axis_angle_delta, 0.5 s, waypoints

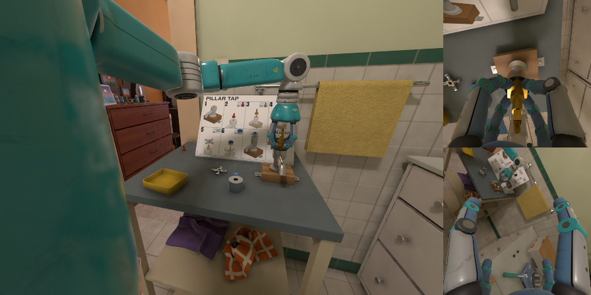R 383 -349 473, 42 81 -40, 91 -41 11, 126, tips 0 -73 123, 72 0 123, 0 72 123, -72 0 123. L 543 331 118, -1 0 -100, 97 -25 -1, 23, tips 0 18 121, 18 0 122, 0 -19 122, -19 0 122. Head 55 19. Camera 131 76 267, 55 77 -33, 81 -58 0

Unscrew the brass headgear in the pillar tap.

right position: 0.0 -0.1 0.0
left position: 0.0 -0.1 0.2; rotation: 0.01 0.00 1.00 64.1; gripper: 0.8; thumb: 0.0 -2.2 -1.4; index: -3.3 0.0 -2.4; middle: 0.0 3.4 -2.5; ring: 3.3 0.0 -2.4
